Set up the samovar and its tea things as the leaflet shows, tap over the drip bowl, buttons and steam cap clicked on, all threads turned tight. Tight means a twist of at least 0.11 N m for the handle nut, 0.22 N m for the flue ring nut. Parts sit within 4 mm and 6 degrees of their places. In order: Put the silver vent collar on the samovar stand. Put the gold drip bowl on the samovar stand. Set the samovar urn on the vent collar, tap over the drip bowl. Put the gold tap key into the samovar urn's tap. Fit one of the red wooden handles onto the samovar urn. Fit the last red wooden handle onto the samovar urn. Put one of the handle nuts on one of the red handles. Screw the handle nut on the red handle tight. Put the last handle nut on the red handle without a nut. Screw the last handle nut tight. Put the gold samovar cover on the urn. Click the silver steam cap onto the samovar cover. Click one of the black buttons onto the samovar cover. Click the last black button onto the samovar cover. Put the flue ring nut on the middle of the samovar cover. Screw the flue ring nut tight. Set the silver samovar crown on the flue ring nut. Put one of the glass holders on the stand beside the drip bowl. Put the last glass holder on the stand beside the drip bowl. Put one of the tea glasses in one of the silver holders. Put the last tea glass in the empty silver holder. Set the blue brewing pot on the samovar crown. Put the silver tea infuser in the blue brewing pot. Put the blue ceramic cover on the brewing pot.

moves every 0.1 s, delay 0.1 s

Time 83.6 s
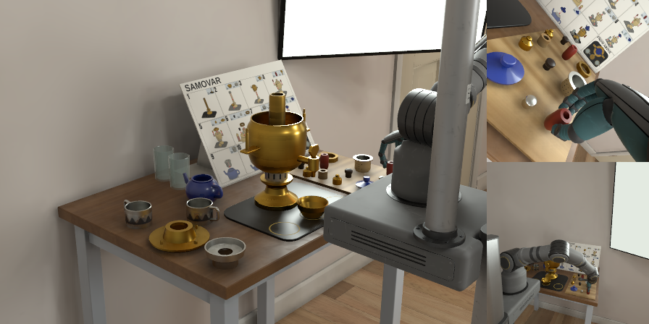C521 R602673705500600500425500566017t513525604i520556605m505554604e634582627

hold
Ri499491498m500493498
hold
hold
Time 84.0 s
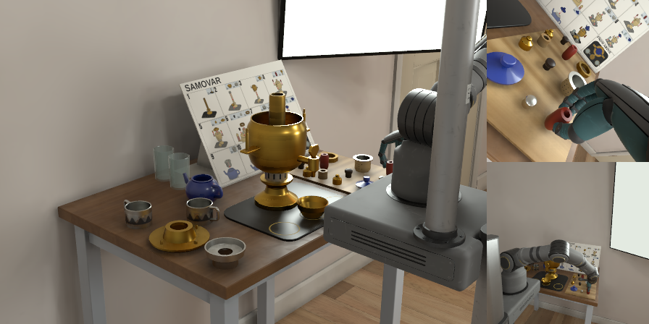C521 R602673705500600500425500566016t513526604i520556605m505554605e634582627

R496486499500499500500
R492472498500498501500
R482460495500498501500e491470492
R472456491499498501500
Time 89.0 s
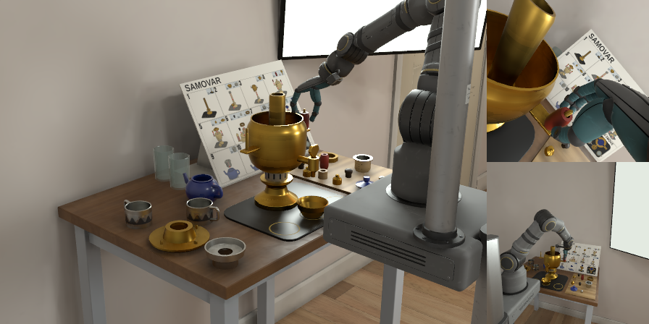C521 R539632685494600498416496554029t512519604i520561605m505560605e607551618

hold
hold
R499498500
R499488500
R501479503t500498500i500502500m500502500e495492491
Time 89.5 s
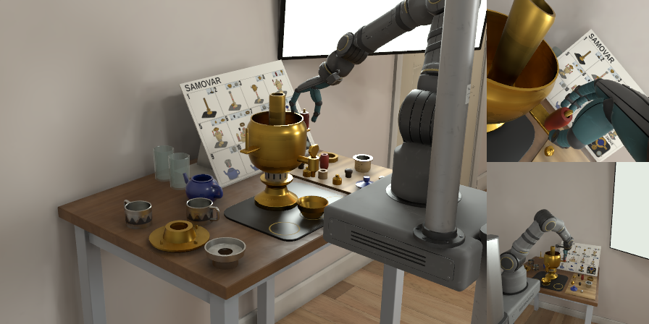C521 R539632685494600498416496554036t513515604i520563605m505564605e607551618

R507486515500500499500
R514503528500499498500
R518523537
R519534539501499498500
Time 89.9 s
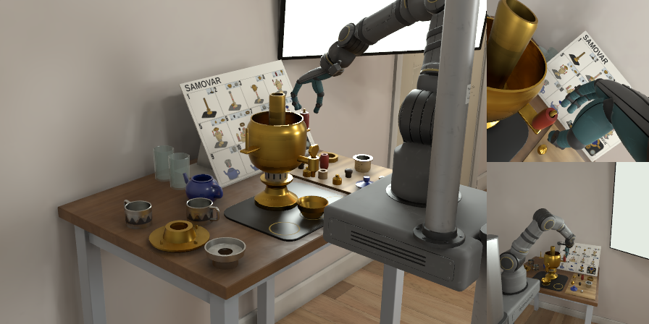C521 R542629691495600498416497554039t513513604i520565605m505566605e607553622

R518540538
R518542537501499498500
R517544537501499498500
R517544536
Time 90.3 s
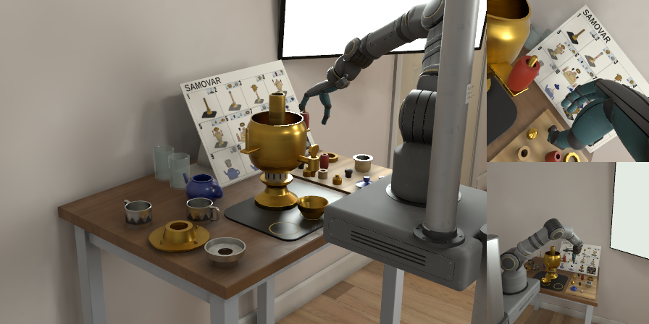C521 R548641704496600498415498553039t513513604i520565605m505566605e609563631

R517543535502499498500
R517542533
R514539529501500498500
R511533523501500498500
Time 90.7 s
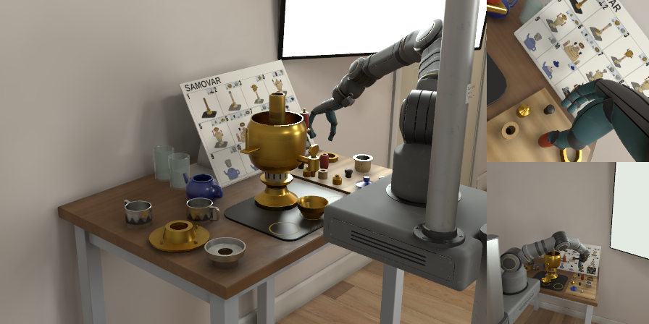C521 R555657717499600499414499552039t513513604i520565605m505566605e608579640

R506521514
hold
hold
hold
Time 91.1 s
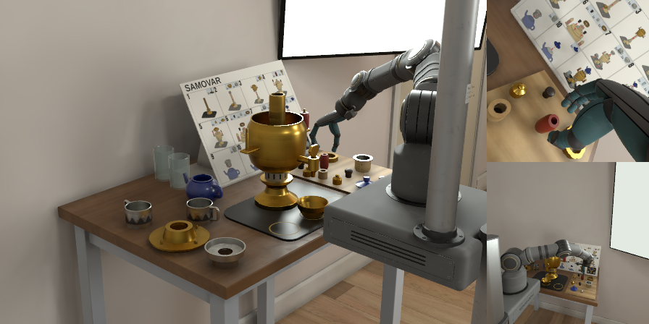C521 R558666723500600500414500551039t513513604i520565605m505566605e606589644

hold
hold
R499499500
hold
R499499500
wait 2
R499507499
R499515499
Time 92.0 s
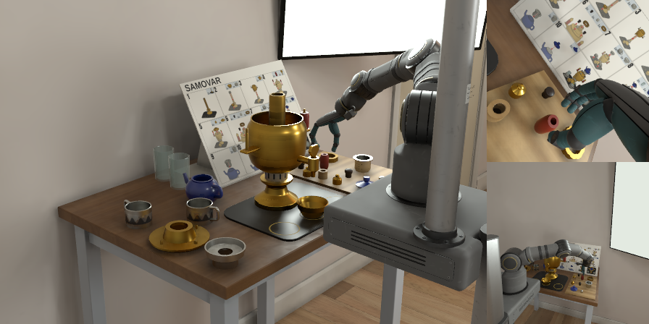C521 R557667723500600500414500552039t513513604i520565605m505566605e605589644

R499519499
R499517499
R499510500
R500505500
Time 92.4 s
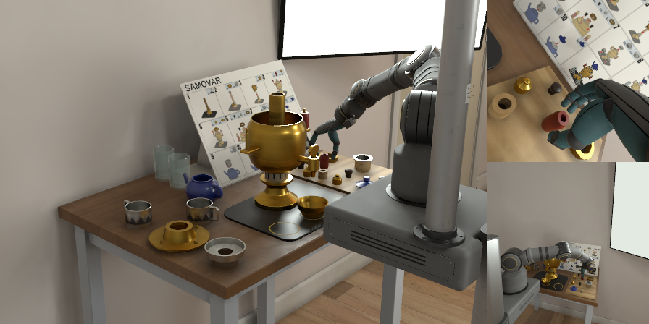C521 R557673723500600500414500552039t513513604i520565605m505566605e605593645

R500501500
Rt500503500i500498500m500498500
Rt500509500i500492500m500492500
Rt500512500i500489500m500489500
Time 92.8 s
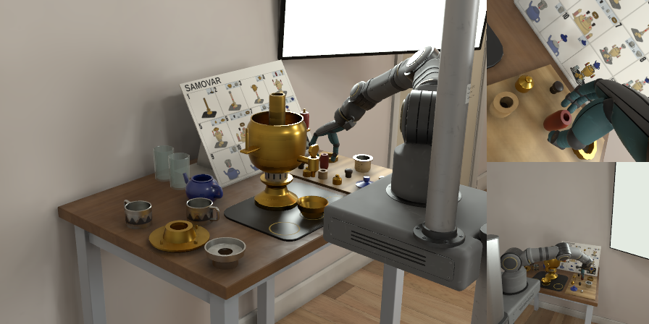C521 R557673723500600500414500552037t513514604i520564605m505565605e605594645

Rt500511500i500489500m500489500
Rt500501500i499500500m500499500
Rt501505498i499498499m500498499
Rt501512497i499496499m500496498
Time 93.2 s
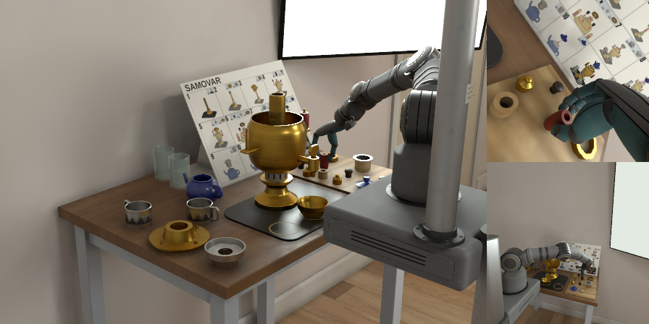C521 R557673723500600500414500552021t513523604i520556605m505557605e605594645

Rt501515495i499493498m500493497
Rt501513496
Rt501513496i499492498m499492497
hold
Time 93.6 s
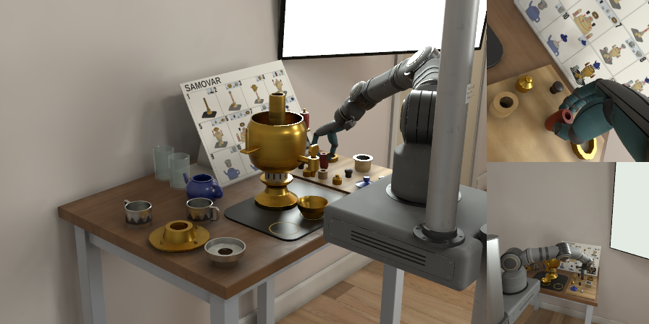C521 R557673723500600500414500552017t513526604i520555605m505556604e605594645

hold
R496486501500499501500m500493498
R490473502
R477462502500498501500
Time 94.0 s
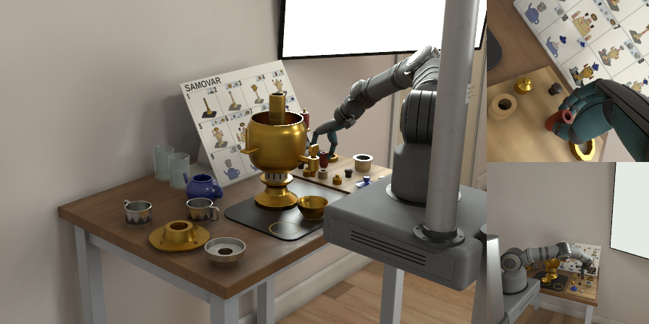C521 R557671723500600500414500551017t513525604i520554605m505555605e605593645

R464460500
R455460497500498500500
R452460493500498500500
R452461488500498501500e482481496
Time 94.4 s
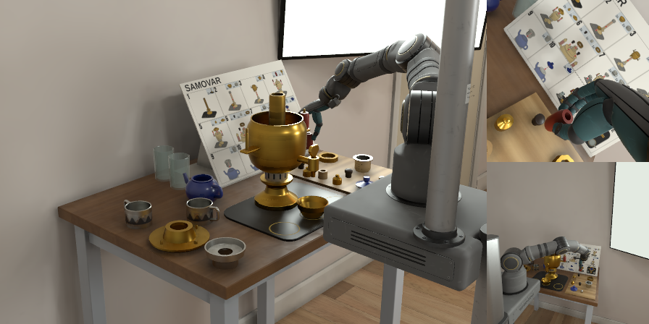C521 R541654722499600500413499549017t513525604i520554605m505555605e597584644

R453462483500498501500e487482495
R455463478e490480493
R456463474500498501500
R458464470500498501500
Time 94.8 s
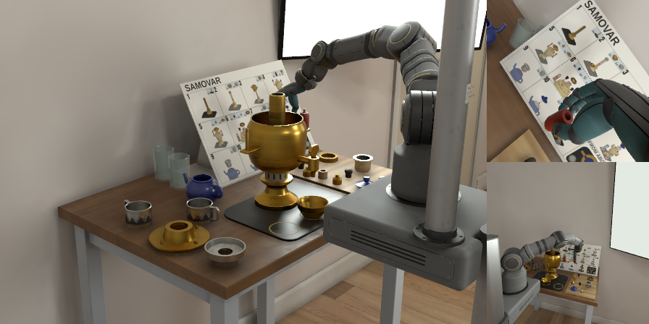C521 R524641715499600500412499547017t513525604i520554605m505555605e593577642

R460464467500498501500
R463464464
R466465462500498501500
R469466458
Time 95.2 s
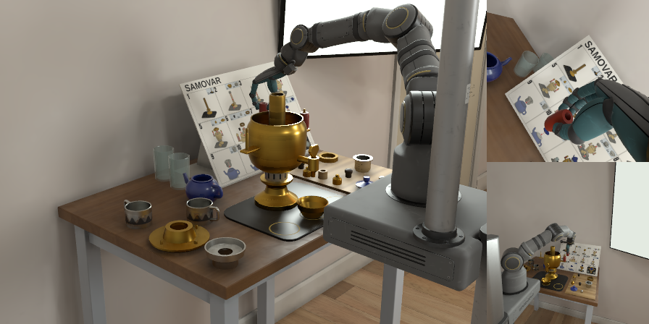C521 R512629703498600501411498545017t513525604i520554605m505555605e590569638

R471467455500498501500
R474469452499498500500e493470473
R478471450499498500500
R482473448500498500500
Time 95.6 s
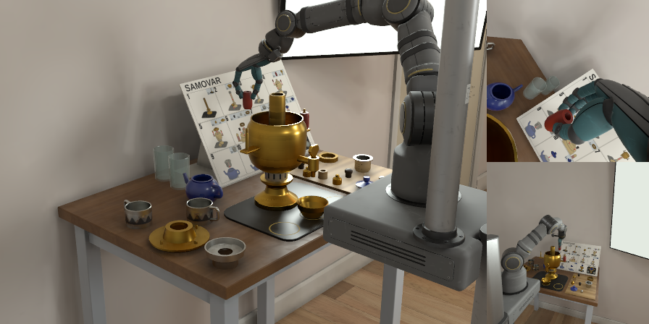C521 R501616684497600500410497543017t513525604i520554605m505555605e587555627

R487475445500498501500
R492480442
R498485441499498501500
R505495441
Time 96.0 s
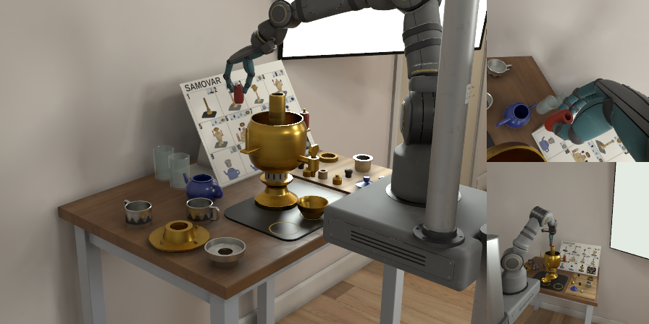C521 R497609666496600501409496541017t513525604i520554605m505555605e588548617

R511505444499497500500
R514518456e506487464
R513526470499498500500
R508521485
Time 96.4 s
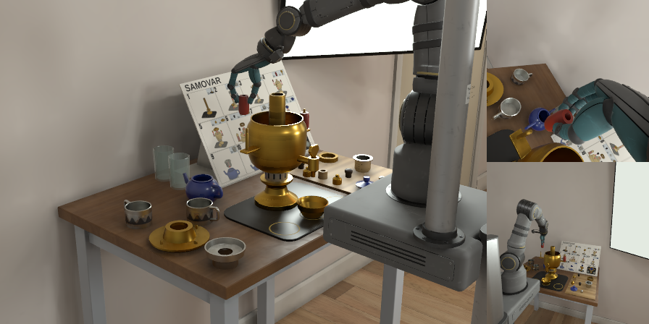C521 R501613646495600501408496539017t513525604i520554605m505555605e591540599

Rt500513496
hold
hold
R500502501501500500500
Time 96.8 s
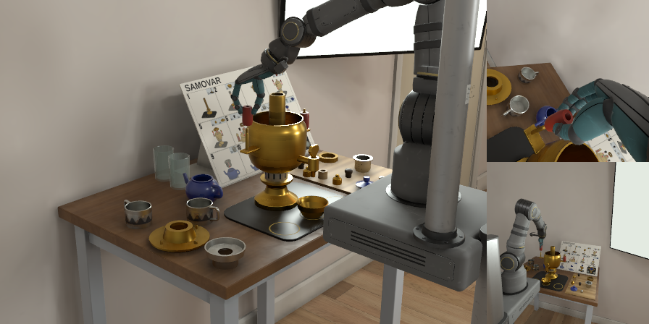C521 R502616644495600500408496538017t512525604i520554605m505555605e591540599

R499504501
R499508501
R499513501
R500525501
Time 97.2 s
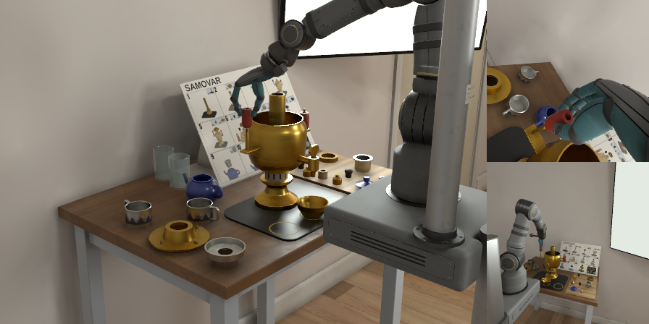C521 R502618644495600501408495538017t512525604i520554605m505555605e591540600

R500535501
R500535500
R500527500
R500514500
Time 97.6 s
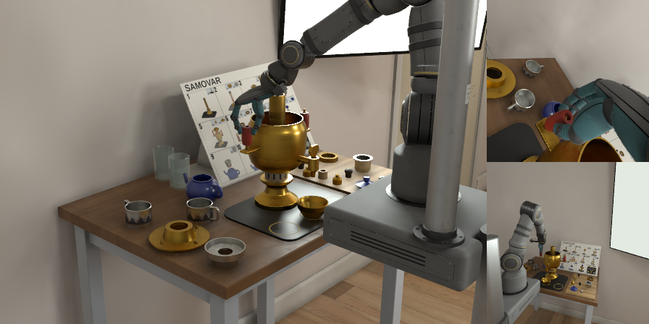C521 R502629644495600501408495538017t512525604i520554605m505555605e588542605

hold
hold
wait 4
R501501501
hold
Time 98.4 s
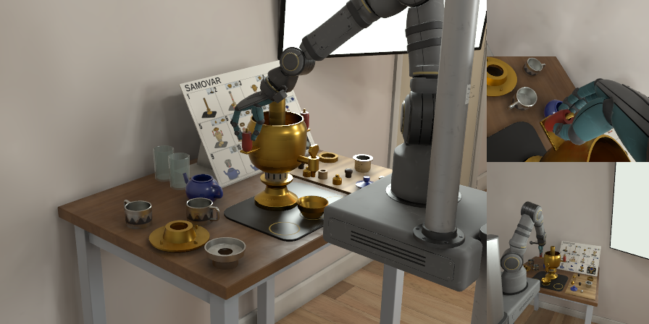C521 R502631644495600501408495538017t512525604i520554605m505555605e587542606

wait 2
Rt501506499i499496499m500496499
Rt500499500i500499500m500499500
Ri500501500m500501500
Rt500499500i500502500m500502500
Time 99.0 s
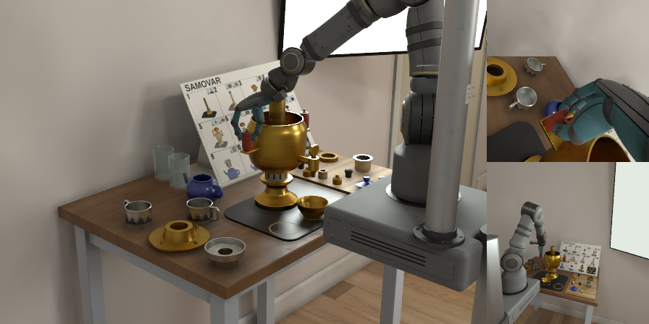C521 R502632644495600501408495538019t512523604i520555605m505556605e587542607

Rt500499500i500503500m500503500
Rt500498500i500503500m500503500
Rt500493500i500507500m500506500
Rt500493500
hold
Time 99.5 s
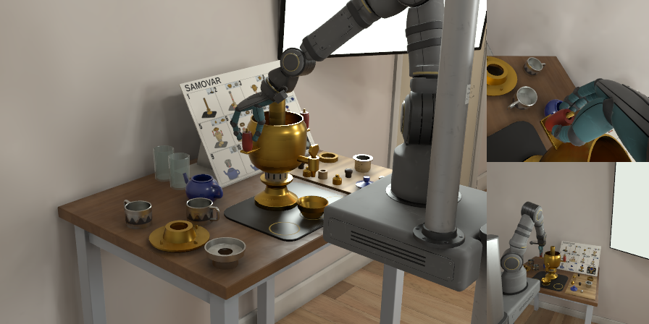C521 R502632644495600501408495538028t512520604i520560605m505561605e587542607

hold
Rt501498500
hold
R500493501
R500480501
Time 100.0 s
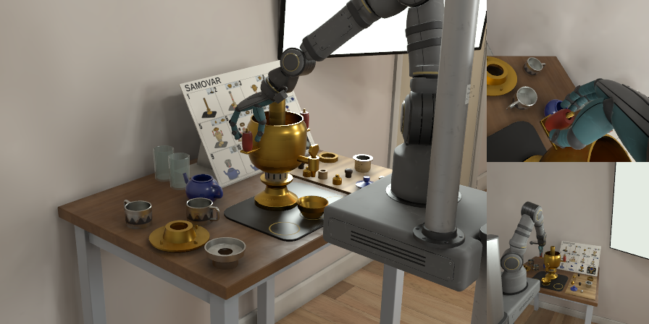C521 R502632644495600501408495538035t513516604i520563605m505563605e587542607

R498466506500498500500t500499500i500501500m500501500
R496455514500497499500
R494454527500495499500
R495460541500495499500
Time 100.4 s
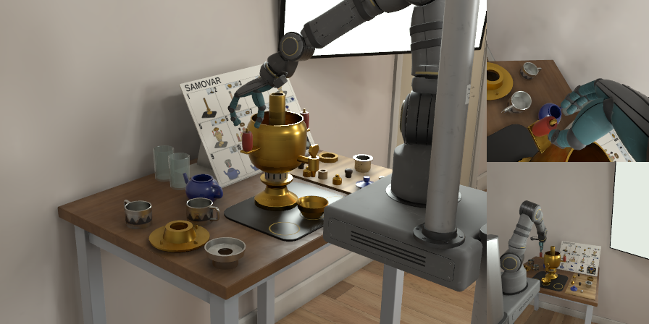C521 R501619647496600501407496536037t513515604i520564605m505564605e591542605

R499473552499495500500
R505486558500495500500e501521539
R513499559500495500500
R520509557500495499500
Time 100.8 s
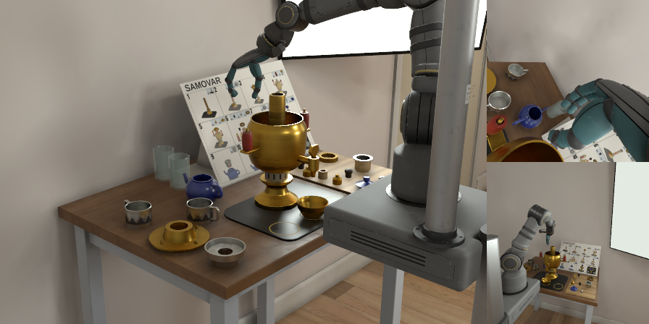C521 R501610666496600500405496529037t513515604i520564605m505564605e592549619

R526517553500495499500
R531522548500495499500
R536527542501495500500
R539530536501496500500
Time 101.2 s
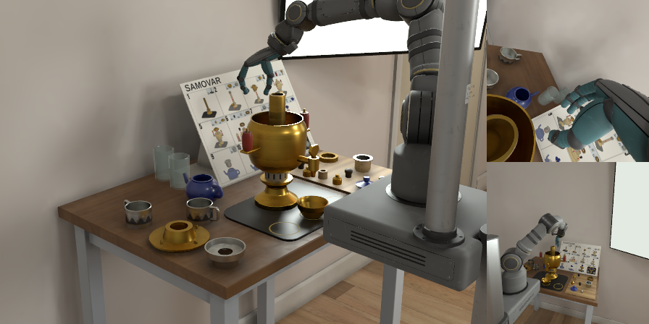C521 R509615683498600500403498524037t513515604i520564605m505564605e595557628

R542533530500496500500
R543534525500495499500
R545536520500495499500e520521510
R546538515500495499500
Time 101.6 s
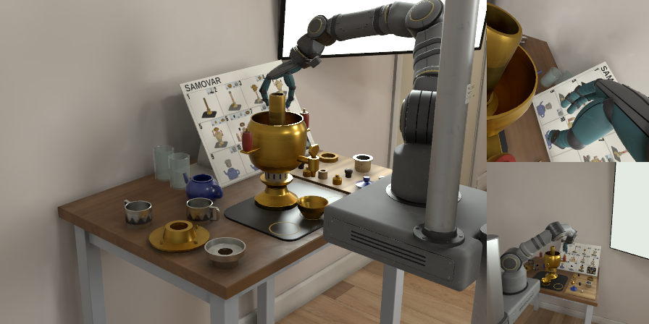C521 R524627695498600500402498518037t513515604i520564605m505564605e602567635

R546539510500496499500
R546540505500496499500
R545541500500495499500
R544542496500495499500
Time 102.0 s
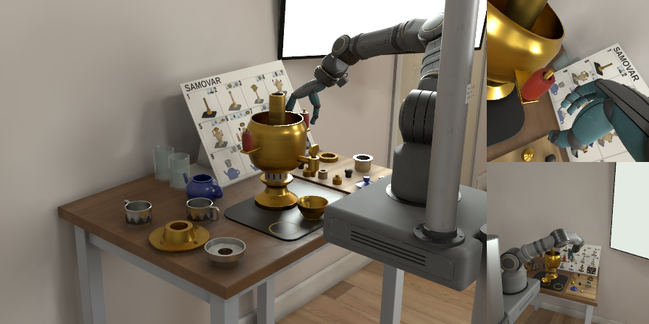C521 R544643700499600500401499512037t513515604i520564605m505564605e613576637

R541543492500495499500
R538545489500495499500
R531546488500495500500
R521545490500496500500
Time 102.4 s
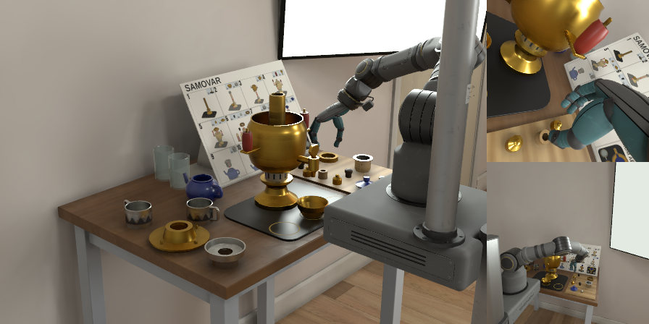C521 R559659697500600500400500505037t513515604i520564605m505564605e622584636

R511535493500497499500
R504519496e500507502
R501506499e498499501
hold
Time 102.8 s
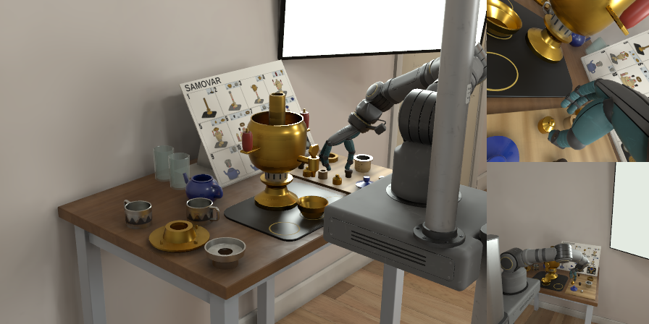C521 R563670694500600500400500501037t513515604i520564605m505564605e624588636

R500500500500500500500
hold
R499504500
R499514500
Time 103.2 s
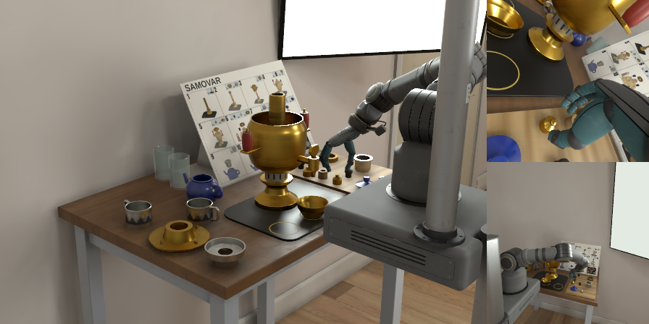C521 R563671694500600500400500501037t513515604i520564605m505564605e624588637

R500521500
R500522500
R500516500
hold
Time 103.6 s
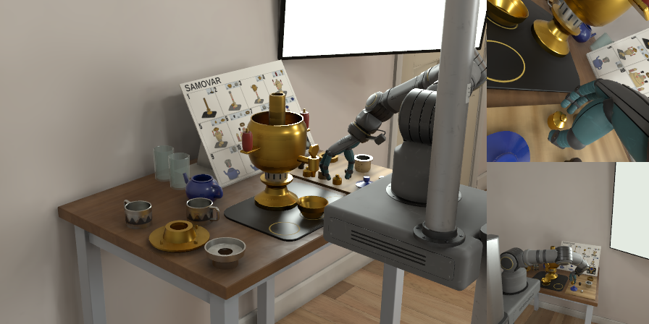C521 R563678694500600500400500501037t513515604i520564605m505564605e623593638

hold
hold
Rt500505500i500495500m500495500
Rt500511500i500489500m500489500
Rt500511500i500488500m500488500
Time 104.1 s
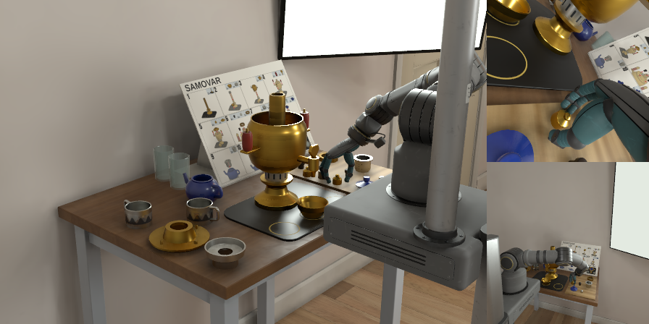C521 R563679694500600500400500501029t513518604i520560605m505560605e623594638

Ri500493500m500495500
Rt500502499i499499499m500499499
Rt501508498i499498499m500498498
Rt502514496i499494498m500494497
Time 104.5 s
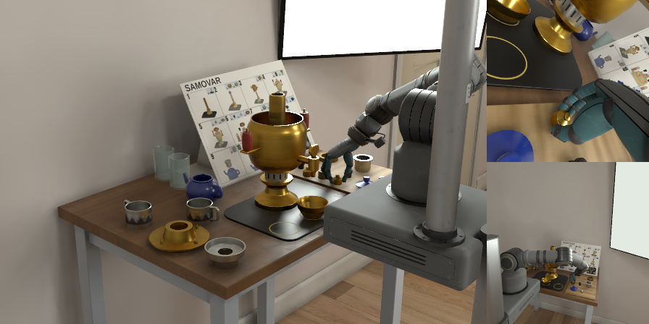C521 R563679694500600500400500501020t513523604i520555605m505555605e623593638

hold
Rt501514496i499492498m500493498
Ri499491498m500493498
hold
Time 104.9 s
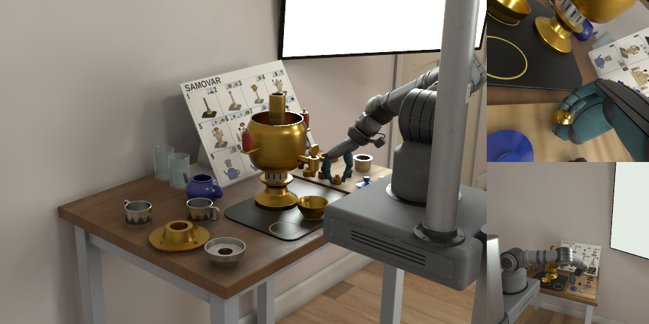C521 R563679694500600500400500501017t513525604i520555605m505554605e623594638

hold
hold
hold
R499484500500502500500
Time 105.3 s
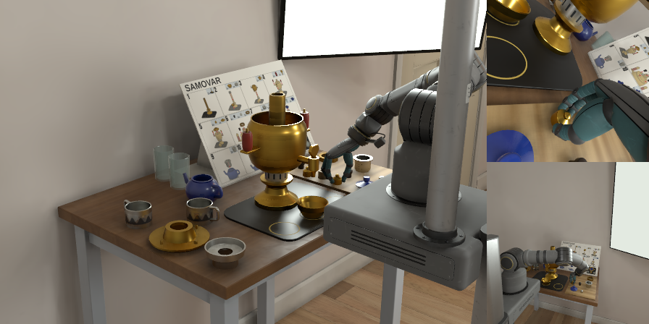C521 R563679694500600500400500501017t513525604i521555605m505554605e623594638

R499466500500505500500
R499449500500508500500
R498441499500510500500
R496436499500511500500
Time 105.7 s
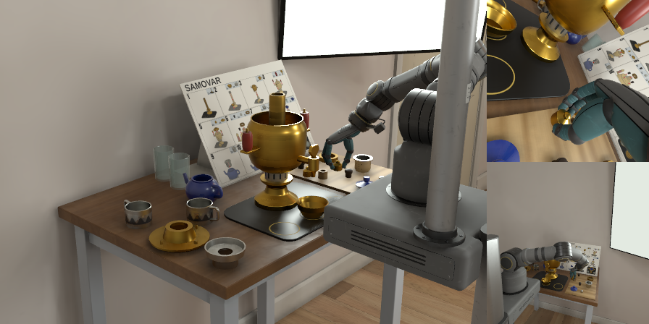C521 R563666694500600500400500508017t513525604i521554605m505554605e624586635

R494435498500512500500e496454478
R491435497499512500500e491455477
R487437495499513500500
R480439492499513501500
